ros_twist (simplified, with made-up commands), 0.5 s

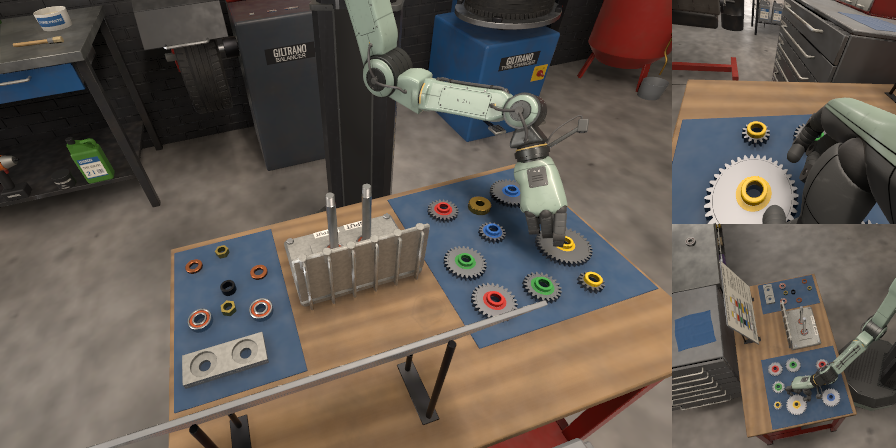R 424 538 52, 1 40 -92, 100 -3 -1, 34, tips 21 19 134, 21 93 135, 8 52 90, -14 48 79. Base. Camera 1082 242 666, -68 -20 -70, -23 97 -6

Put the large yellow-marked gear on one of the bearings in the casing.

twist: {linear: {x: -0.001, y: 0.019, z: 0.000}, angular: {x: 0.00, y: 0.00, z: 0.06}}
gripper: {position: 0.035}
thumb: {thumb_x: 0.000, thumb_y: 0.000, thumb_z: 0.000}
index: {index_x: 0.000, index_y: 0.000, index_z: 0.000}
middle: {middle_x: 0.000, middle_y: 0.000, middle_z: 0.000}
ring: {ring_x: 0.000, ring_y: 0.000, ring_z: 0.000}
cmd_vel: {linear: {x: 0.000, y: 0.000}, angular: {z: 0.000}}
